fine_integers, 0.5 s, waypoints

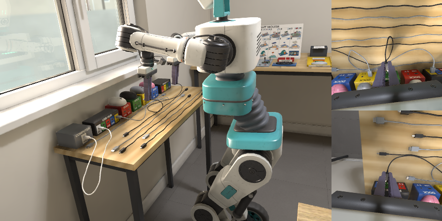R 440 -385 54, 12 -2 -99, 16 99 0, 10. L 458 -49 65, 11 2 -99, -3 100 1, 10. Base. Camera -148 1071 471, 39 -85 -36, -92 -38 -9
44009,-38526,5372,2381,30079,-186,984,45762,-4883,6517,-382,30312,209,984,0,0,0

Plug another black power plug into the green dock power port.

46060,-38627,4133,1150,30153,-91,0,48291,-5809,3938,1087,30268,15,0,5,-1,0
